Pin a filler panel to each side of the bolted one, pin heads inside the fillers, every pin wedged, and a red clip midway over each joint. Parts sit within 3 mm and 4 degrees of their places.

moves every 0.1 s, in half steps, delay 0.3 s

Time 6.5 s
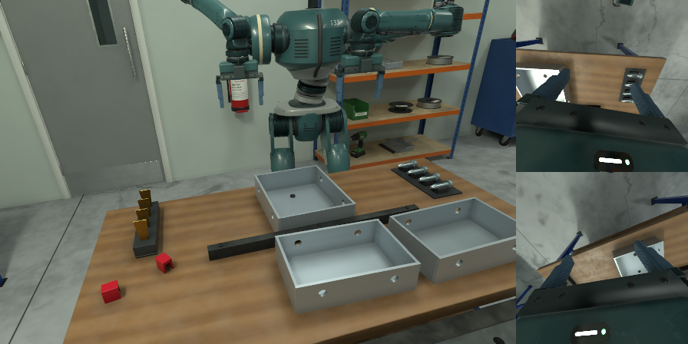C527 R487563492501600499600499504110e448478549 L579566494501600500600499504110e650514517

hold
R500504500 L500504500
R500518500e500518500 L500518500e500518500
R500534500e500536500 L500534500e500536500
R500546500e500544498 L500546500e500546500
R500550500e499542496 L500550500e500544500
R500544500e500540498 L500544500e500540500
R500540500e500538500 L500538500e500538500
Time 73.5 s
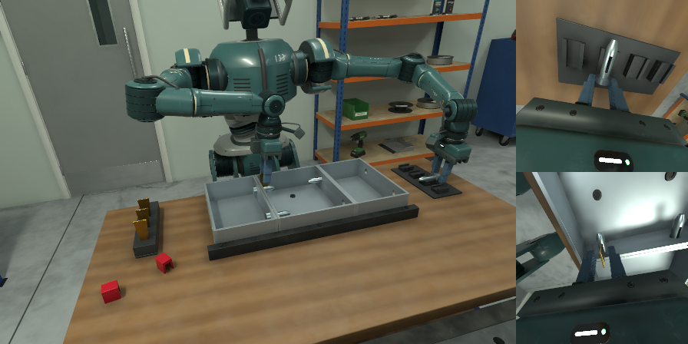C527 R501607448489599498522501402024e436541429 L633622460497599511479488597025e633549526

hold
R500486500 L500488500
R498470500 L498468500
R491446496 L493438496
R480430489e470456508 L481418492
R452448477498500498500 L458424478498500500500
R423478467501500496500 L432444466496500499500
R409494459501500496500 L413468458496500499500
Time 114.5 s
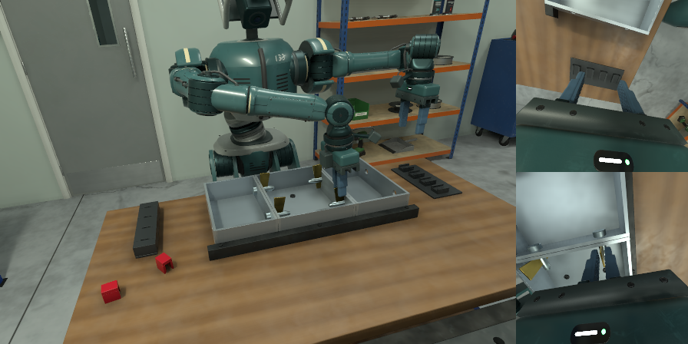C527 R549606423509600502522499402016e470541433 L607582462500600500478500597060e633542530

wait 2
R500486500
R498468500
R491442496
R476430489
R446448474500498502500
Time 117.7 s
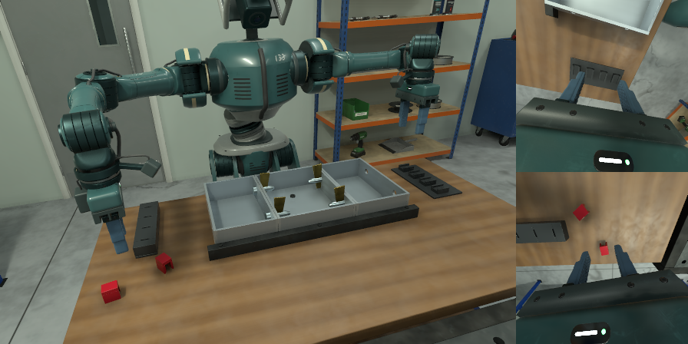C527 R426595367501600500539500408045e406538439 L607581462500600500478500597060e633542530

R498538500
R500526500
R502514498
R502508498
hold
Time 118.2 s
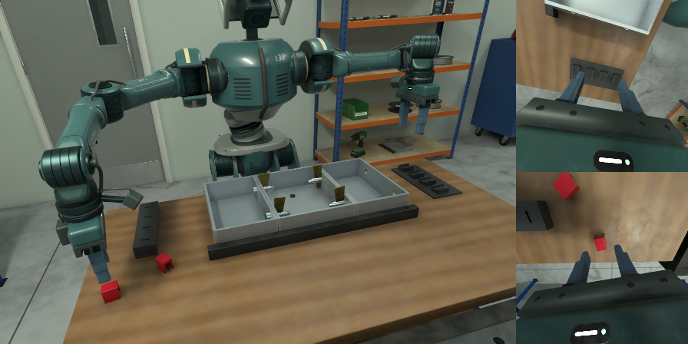C527 R421607364500600500540500408045e407544438 L607581462500600500478500597060e633542530

hold
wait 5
R497516503
R494532507500502500491
R496546507
R499550504
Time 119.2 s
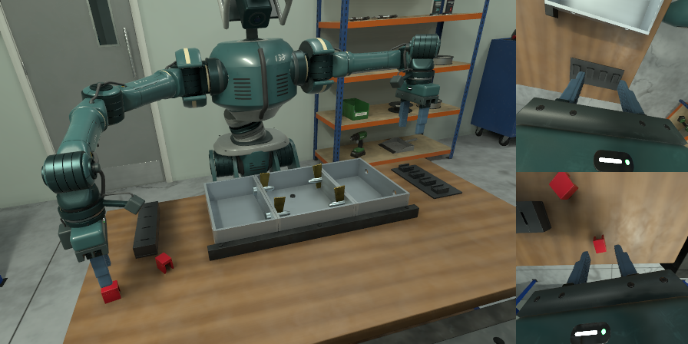C527 R421608364500600500540500408045e408544438 L607582462500600500478500597060e633542530

R500542502
R500528500
R500514500
R500508500500500500474
R498506500
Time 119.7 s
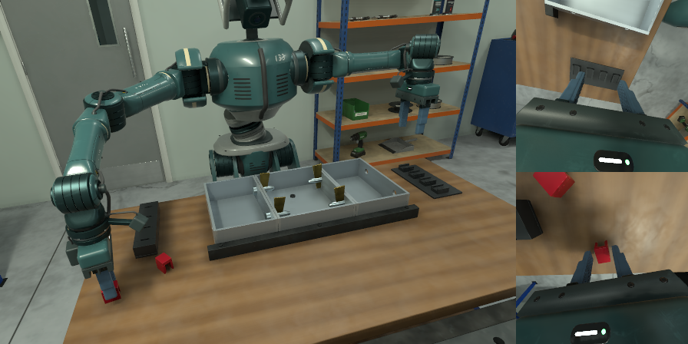C527 R420619366500600500539500408036e407549438 L607582462500600500478500597060e633542530

R500504500
hold
hold
hold
hold
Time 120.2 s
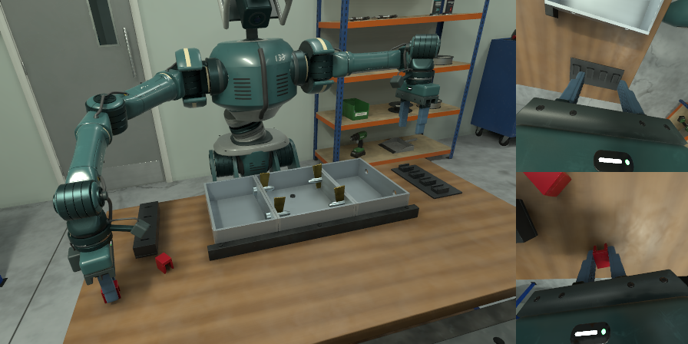C527 R420621365500600500539500408023e408551438 L607581462500600500478500597060e633542530

hold
R500486500
R500468500
R500438500
R502414500
R510404508500496500500
R526412520500488500500
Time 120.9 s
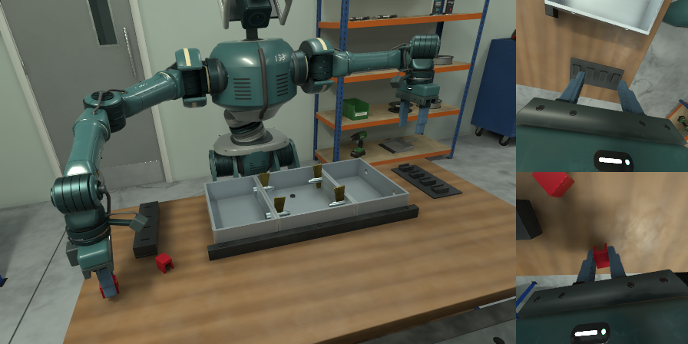C527 R420614366500600500539500408023e406547438 L607582462500600500478500597060e633542530

R551444538500474500500
R571476557500464500500
R582494565502460498500e480486514
R584498566502458498500
R584500566500458498500
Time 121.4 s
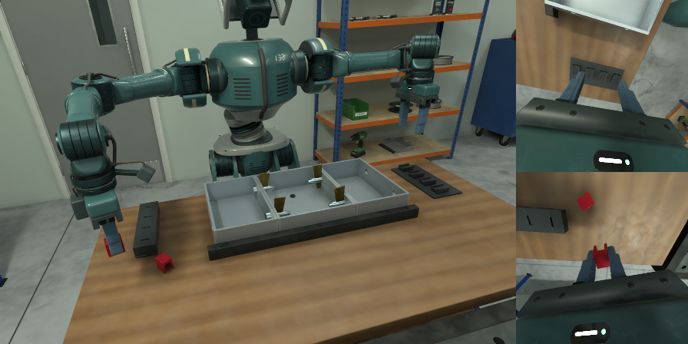C527 R431596374499600499555500417023e400539443 L607582462500600500478500597060e633542530

R584500566500458498500
R584500566502458498500
R584500566502458500500
R584500566500458500500
R584500566500460498500e526492483
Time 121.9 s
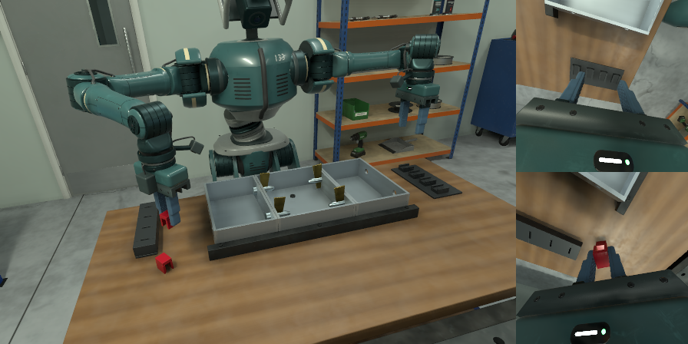C527 R453596392500600500583500445023e399537444 L607581462500600500478500597060e633542530

R584500566502460498500e531490480
R584498566502458500500e540494476
R584500566500458500500e549494474
R582500565500460498500
R582498565500460498500
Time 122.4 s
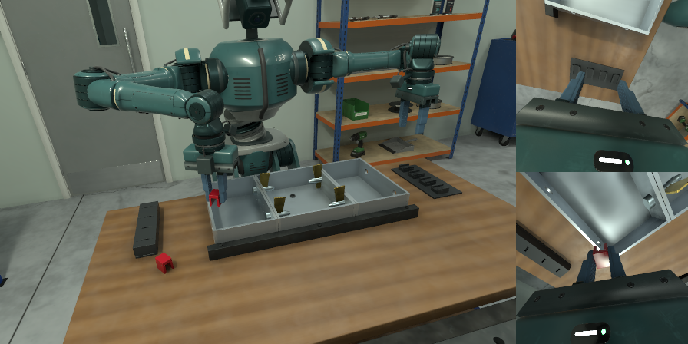C527 R474596409500600500597500477023e404536440 L607581462500600500478500597060e633542530

R576502562502462500500
R560510546502470500500
R540518531500480498500
R521520517500488498500
R508518508
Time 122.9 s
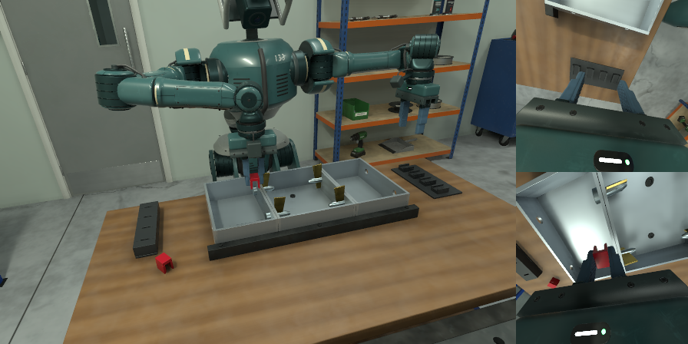C527 R496597426499600500599501515023e420535433 L607581462500600500478500597060e633542530

R503514503
R502508500
hold
hold
hold
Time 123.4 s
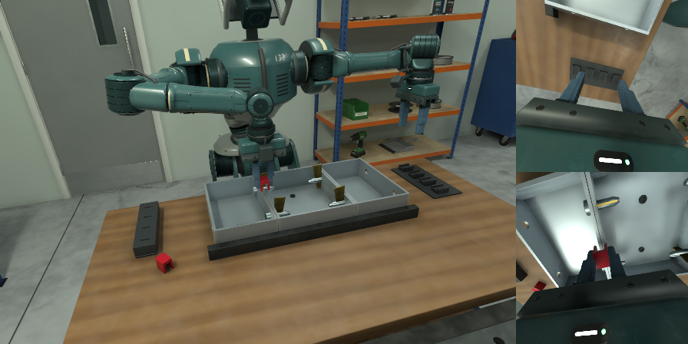C527 R500601430500600500597500522023e425538431 L607582462500600500478500597060e633542530

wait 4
R499510504
R499520506
R499522504
R500518502
R500518500
R500520500
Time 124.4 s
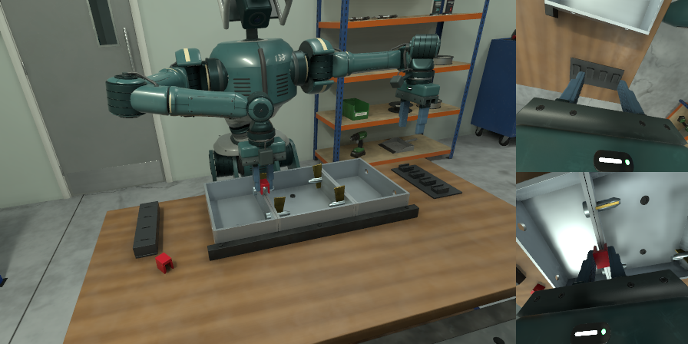C527 R500604430500600500598500522023e425539431 L607582462500600500478500597060e633542530

R498522500
R498520500
R498514502
R498508502500500500517
R498506500
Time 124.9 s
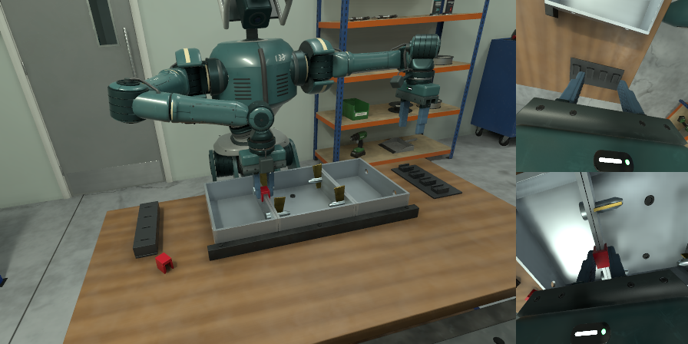C527 R500610430500600500598500522023e426542431 L607582462500600500478500597060e633542530

hold
hold
hold
hold
hold
hold
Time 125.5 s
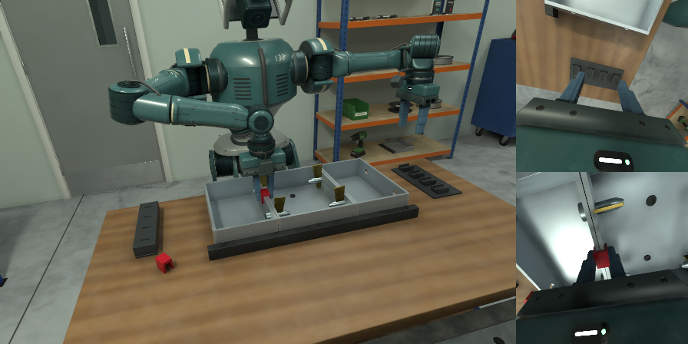C527 R500611431500600500598500522023e426543431 L607581462500600500478500597060e633542530

hold
R500484500
R500466500500502500500e498478502
R497438495500506500500e495464503
R490420490500514500500e486456507
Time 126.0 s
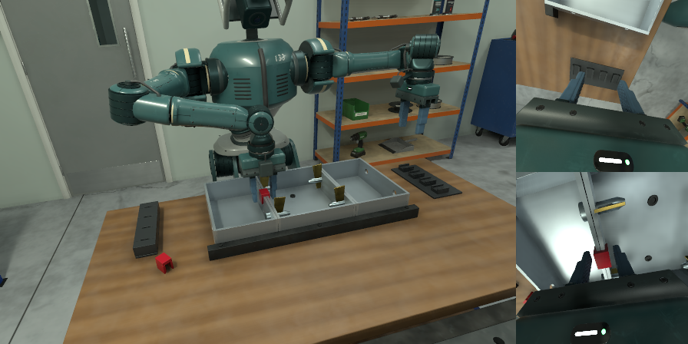C527 R500610430500600500598500522040e426543431 L607582462500600500478500597060e633542530

R469440475500540500500
R446470457502566502505
R438488447500578500500
R437498449500580500500
R437502449500580502500
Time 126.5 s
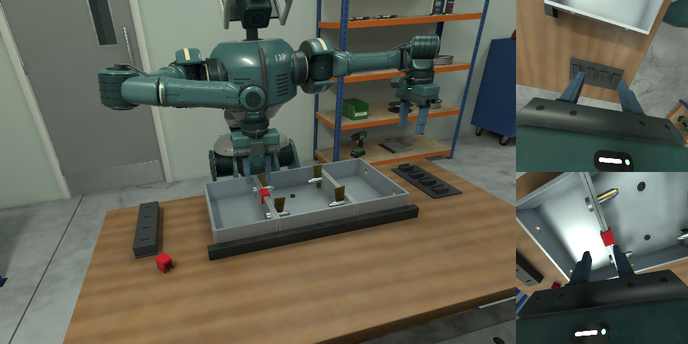C527 R495596426500600500600500500040e422535432 L607582462500600500478500597060e633542530

R437502449500578502500e461496520
R437500449500578500500
R438500447500580500500
R438500447500580502500
R437500449500580502500
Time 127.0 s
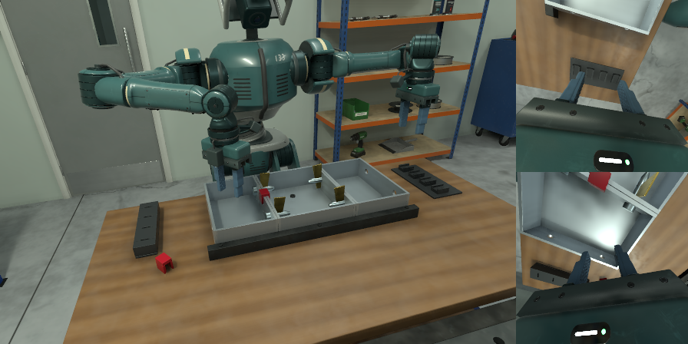C527 R477595412500600500572500431045e408535438 L607581462500600500478500597060e633542530

R437502449498580502500
R437502449498580502500e480498514
R437500449500578500500e488496510
R437500449500578500500e493500505
R439516450500578502500e495506503
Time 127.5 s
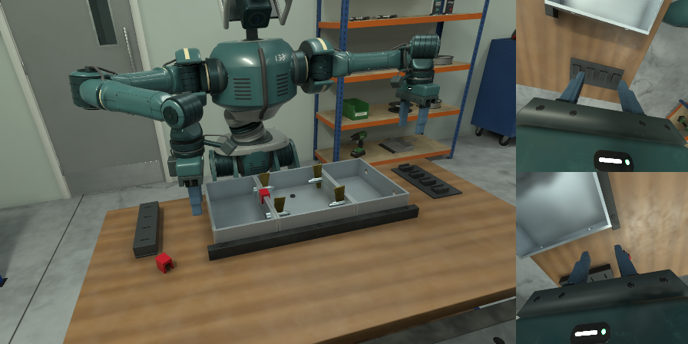C527 R458595396500600500495500400045e400536443 L607582462500600500478500597060e633542530

R444530455498570502500
R464542469498546500500
R483548486500524500500
R495540495
R498526500
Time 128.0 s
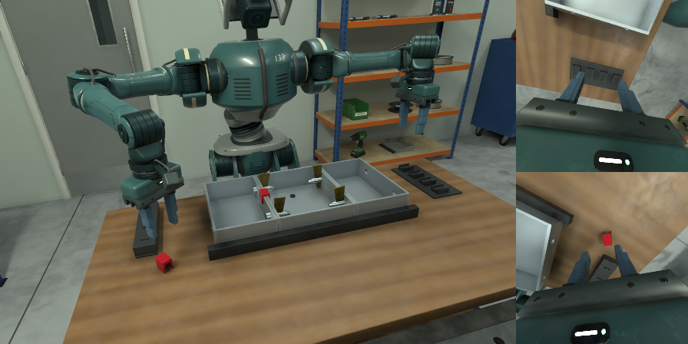C527 R444601384501600500435501424045e399538444 L607582462500600500478500597060e633542530

R500516500
R500508500
R500504500
hold
hold
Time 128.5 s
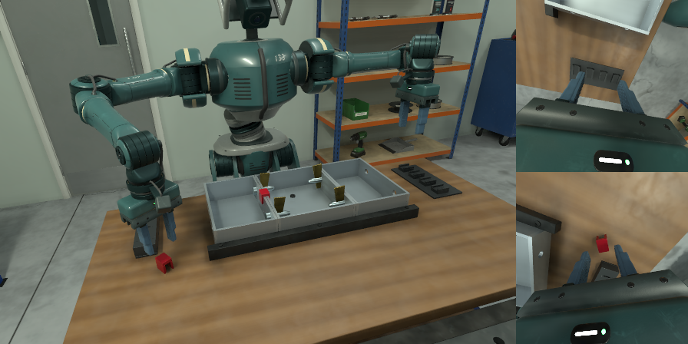C527 R443608383500600500433500426045e399541443 L607581462500600500478500597060e633542530

hold
hold
hold
R500498500500502500500
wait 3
R500516502
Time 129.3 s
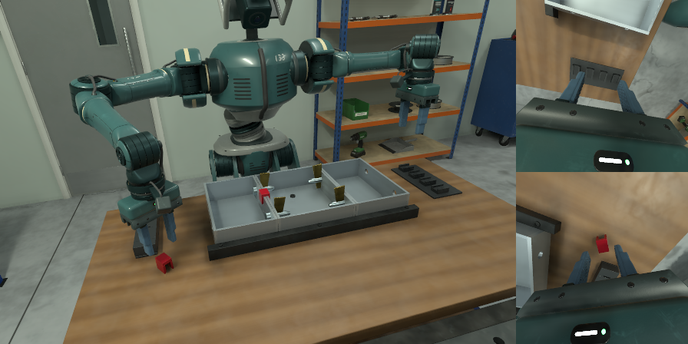C527 R443608383500600500432500427045e399541443 L607582462500600500478500597060e633542530

R498532502498504502491
R498546502
R500550502500502500500
R500542502
R498528500
R500514500
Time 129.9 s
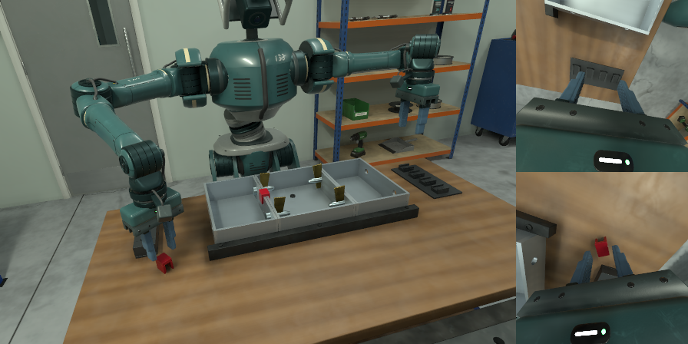C527 R442615384500600499431499428036e400544443 L607581462500600500478500597060e633542530

R500508500500500500474
hold
R500504500
hold
hold
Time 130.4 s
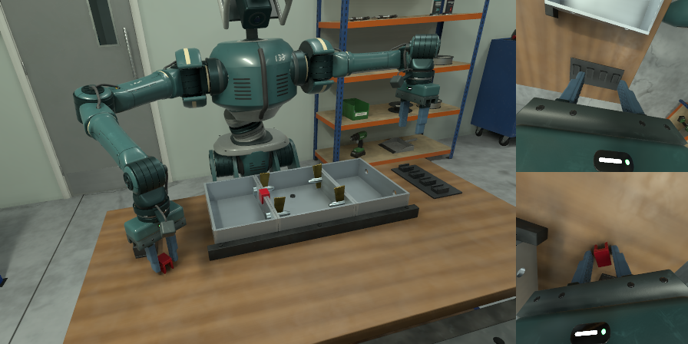C527 R442621384500600500430500428030e400546442 L607581462500600500478500597060e633542530

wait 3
R500486500
R500466500
R500434500
R503412503500502500500e492460507
R519404508500504500500
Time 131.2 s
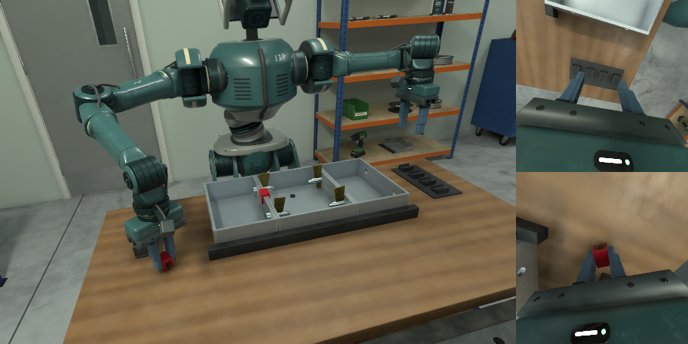C527 R442619384500600500430500428023e400546442 L607582462500600500478500597060e633542530

R539416519500506500500
R566448535500510500500
R588480546502512500500
R596496550502514500500
R597500552500516500500
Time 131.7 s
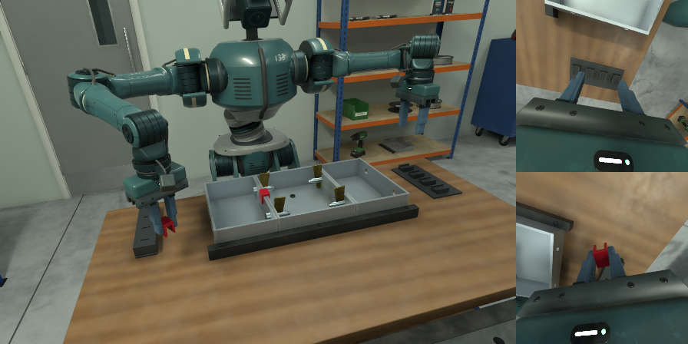C527 R451597388500600499427499432023e399536443 L607581462500600500478500597060e633542530

R597500552500514498500e542490477
R597500552500514498500e548486476
R596500550500516500500e559486474
R597500552500516500500
R597498552500514498500
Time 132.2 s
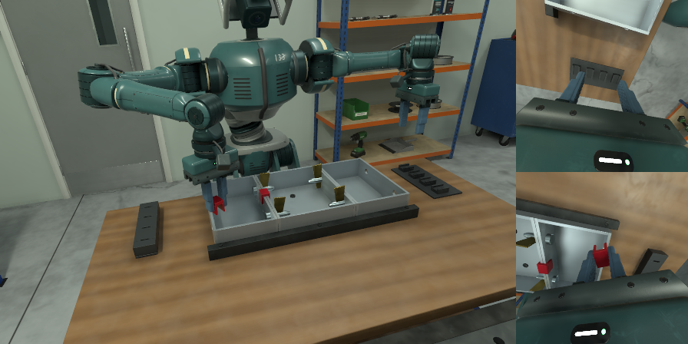C527 R475596401500600500419500441023e408534438 L607581462500600500478500597060e633541530

R597498552500514498500
R597500552500514500500
R597500550500514500500
R597500550500516498500
R597498552500516498500
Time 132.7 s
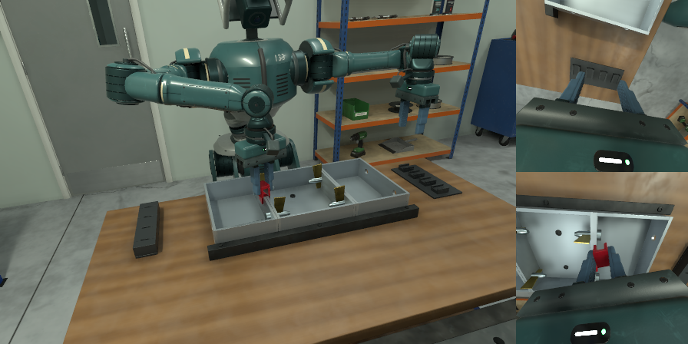C527 R502596416499600500411499454023e427532432 L607581462500600500478500597060e633542530

R595498552500514498500
R596500550500514500500
R596500550500514500500e597492517
R592502549498514498500e591494522
R573508539498512498500e571508520
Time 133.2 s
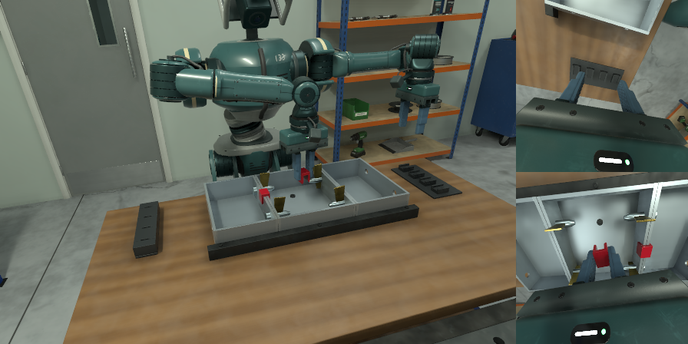C527 R528596430500600500406500467023e451532430 L607581462500600500478500597060e633542530

R553516528500508500500
R529520517
R513520507500502498500
R504514501
R500508500
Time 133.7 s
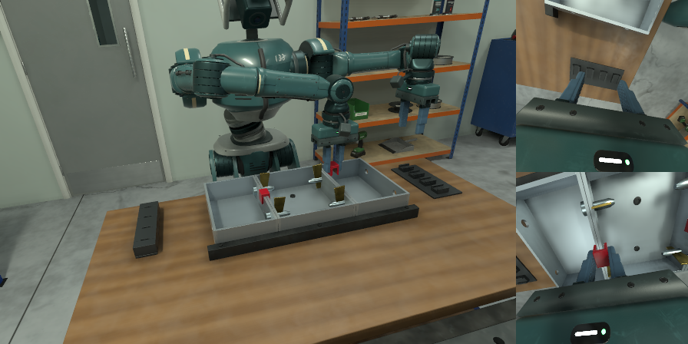C527 R548599441499600500403499477023e474533435 L607582462500600500478500597060e633542530

hold
hold
hold
hold
hold
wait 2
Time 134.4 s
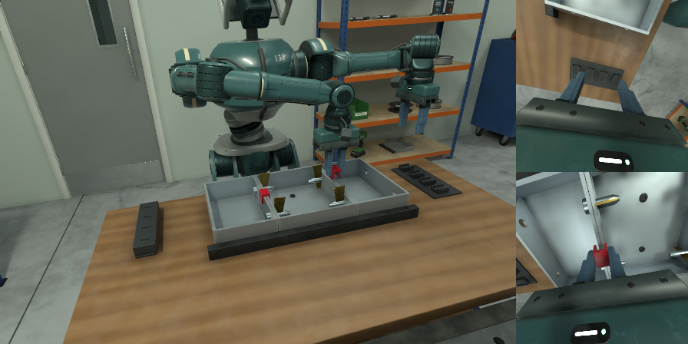C527 R549602442500600500403500478023e475535436 L607582462500600500478500597060e633542530

R500508498500500502500
R501514496499502504500
R501516496
R500516498
R500518500
R500520500
R500520500
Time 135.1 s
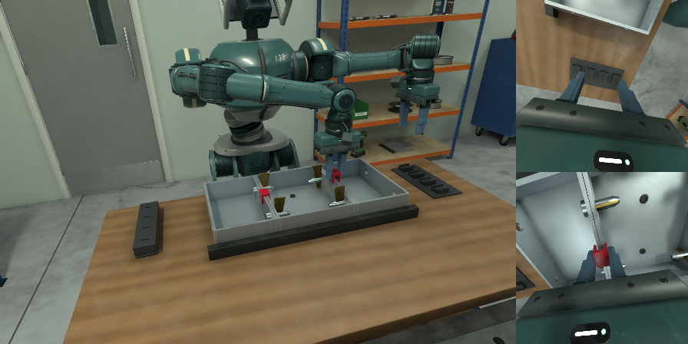C527 R549605441498600500402498478023e476537436 L607582462500600500478500597060e633542530

R500516500
R500510500
R500506500500500500517
R500504500
R500504500
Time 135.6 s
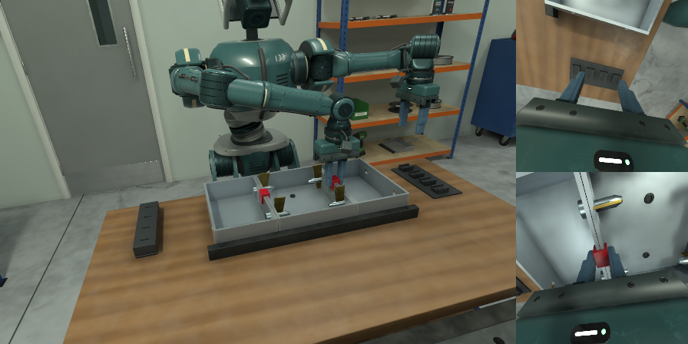C527 R549610441499600500402498478023e477539436 L607582462500600500478500597060e633542530

hold
hold
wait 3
R500486500
R500468500
R494444499
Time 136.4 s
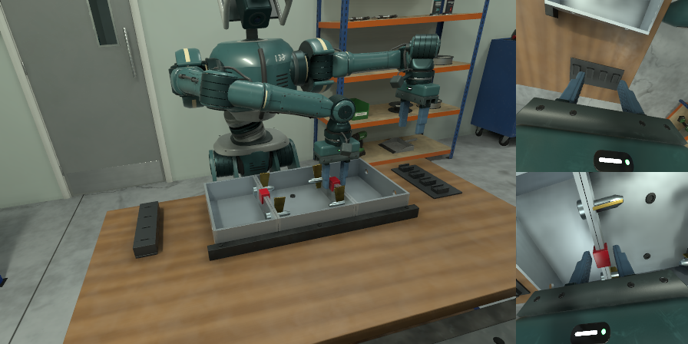C527 R549611441498600500402498478040e477540436 L607582462500600500478500597060e633542530

R484426497
R457430492
R426448490500500500520
R408466488
R403478487
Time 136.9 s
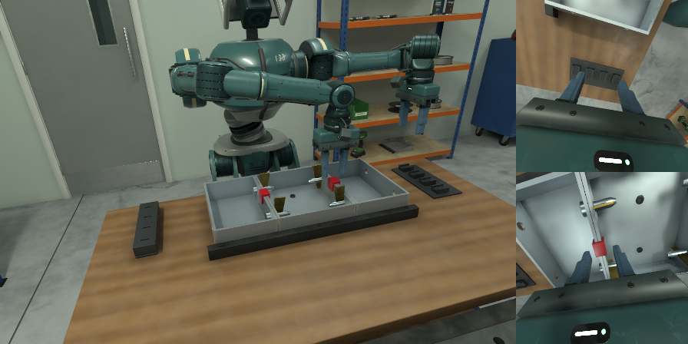C527 R548599441499600500402499478040e474533435 L607582462500600500478500597060e633542530

R400482488
R400484488
R401484486
R401482486500500500500
R402482489
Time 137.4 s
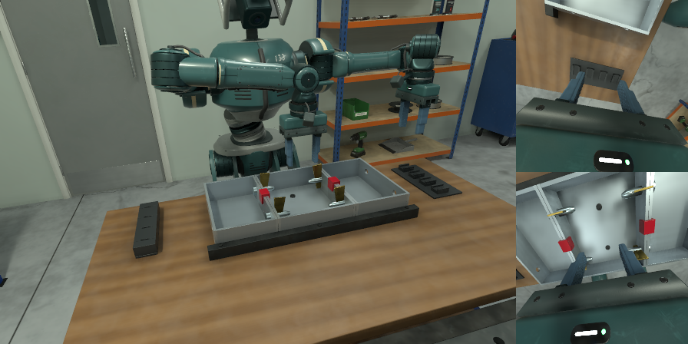C527 R521589437499600499402499478060e444526431 L607582462500600500478500597060e633542530

R400484488e402492527
R401484486
R403482487
R405482487
R410484488
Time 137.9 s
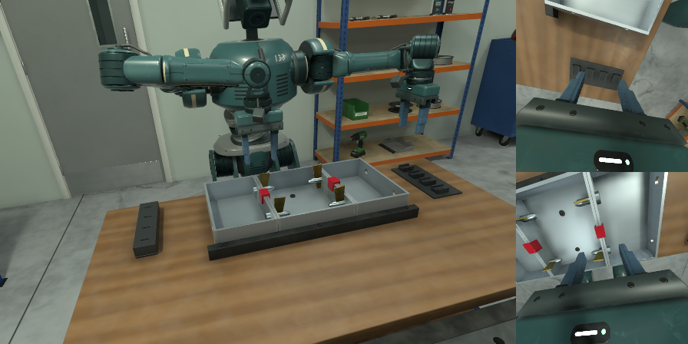C527 R496585434500600499402500478060e421525435 L607582462500600500478500597060e633542530

R430488491
R450492493
R466494497
R478496497
R488498497
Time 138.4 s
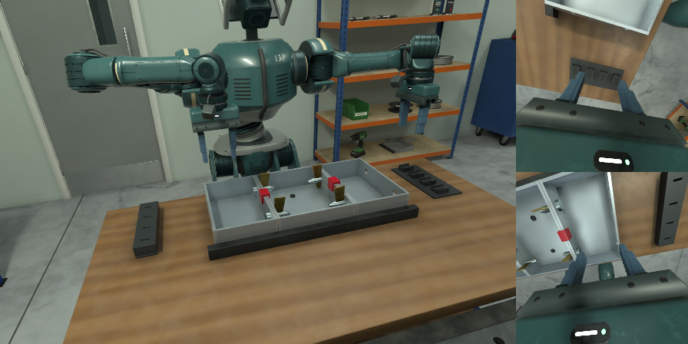C527 R471580430500600499402500478060e396528447 L607581462500600500478500597060e633542530

R494500499
hold
hold
hold
hold
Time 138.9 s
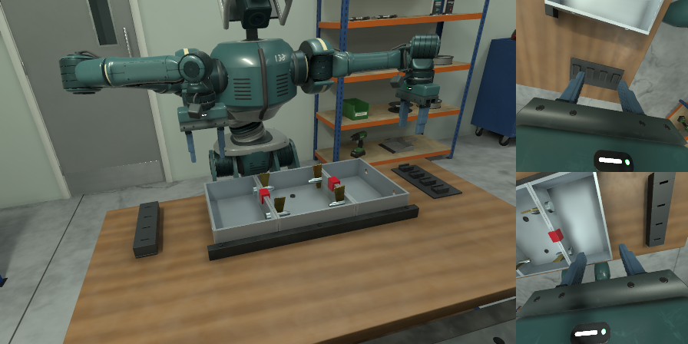C527 R466579430500600499402500478060e394528449 L607582462500600500478500597060e633542530

hold
hold
hold
hold
hold
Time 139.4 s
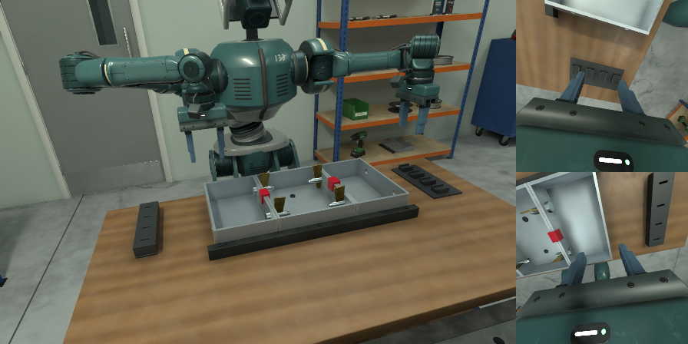C527 R466580430500600499402499478060e394528449 L607581462500600500478500597060e633542530

hold
hold
hold
hold
hold
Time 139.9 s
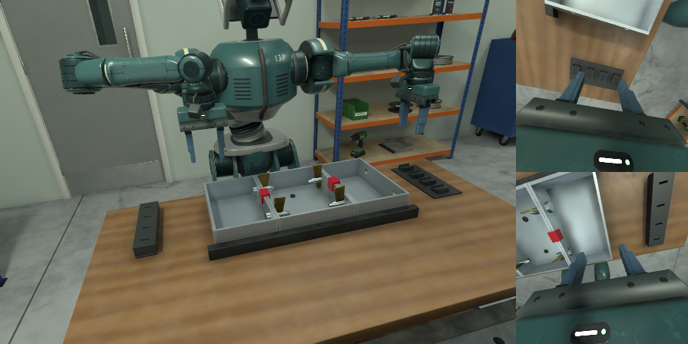C527 R466580430500600499402499478060e394528449 L607582462500600500478500597060e633542530

done
